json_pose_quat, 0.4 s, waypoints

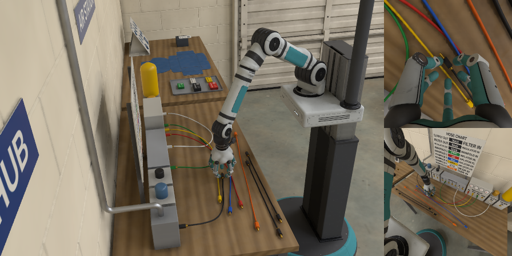R 530 197 43, -2 -13 -99, 12 98 -13, 44, tips 0 -30 146, 29 -9 147, 18 24 147, -18 24 147, -29 -10 147. Base. Camera 805 1659 1118, -9 -87 -49, -99 13 -5
{"arm": {"position": [0.530, 0.197, 0.043], "rotation": [0.007, -0.059, -0.996, 0.066], "gripper": 0.044, "thumb": [0.000, -0.030, 0.146], "index": [0.029, -0.009, 0.147], "middle": [0.018, 0.024, 0.147], "ring": [-0.018, 0.024, 0.147], "little": [-0.029, -0.010, 0.147]}, "base": [0.000, 0.000, 0.000]}

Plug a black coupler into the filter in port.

{"arm": {"position": [0.530, 0.197, 0.017], "rotation": [0.003, -0.066, -0.996, 0.065], "gripper": 0.043, "index": [0.027, -0.009, 0.147], "middle": [0.017, 0.023, 0.147], "ring": [-0.017, 0.023, 0.147], "little": [-0.028, -0.009, 0.147]}}
